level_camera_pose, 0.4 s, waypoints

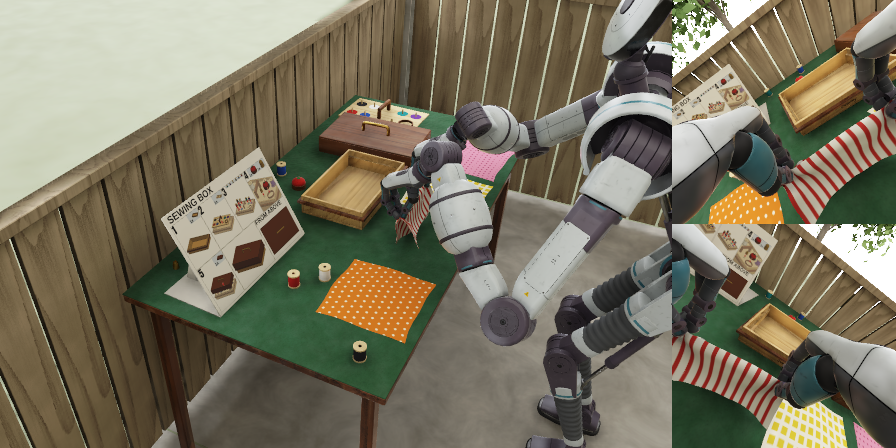R 283 1022 1664, 0 100 0, -89 0 45, 0, tips 26 55 152, 30 73 153, 10 62 155. L 183 1023 1496, 0 100 0, 89 0 -45, 0, tips 21 -42 152, 30 -57 153, 10 -56 152. Base. Camera 1158, 0 58 81, 100 -1 0
R571756666500600500411500545000t500500500i500500500m500500500 L546756624500600500589500455000t500500500i500500500m500500500 B500500500

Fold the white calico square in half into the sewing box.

R570753676501600500411500545000t500534483i499483494m497486492 L544753634t505465486i499521489m498507495
